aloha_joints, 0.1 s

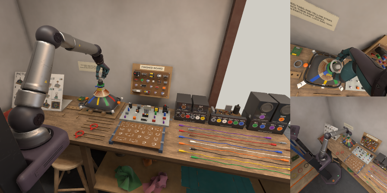R joints 0 38 -6 71 8 45 11, 691 -1 281, -15 20 -97, 95 -26 -20, 45, tips 15 16 124, 24 76 125, 6 76 125, -10 42 56, -22 42 51. Torso joints 683. Base. Camera -336 -544 708, 87 16 -46, 20 -98 3
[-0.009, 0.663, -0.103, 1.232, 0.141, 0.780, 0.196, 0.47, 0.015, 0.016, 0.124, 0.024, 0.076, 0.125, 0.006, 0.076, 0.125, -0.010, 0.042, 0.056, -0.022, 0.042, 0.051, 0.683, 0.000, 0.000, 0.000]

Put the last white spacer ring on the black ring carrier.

[-0.006, 0.687, -0.099, 1.245, 0.144, 0.754, 0.192, 0.31, 0.016, 0.029, 0.122, 0.023, 0.070, 0.124, 0.006, 0.070, 0.124, -0.010, 0.042, 0.057, -0.021, 0.041, 0.052, 0.683, 0.000, 0.000, 0.000]
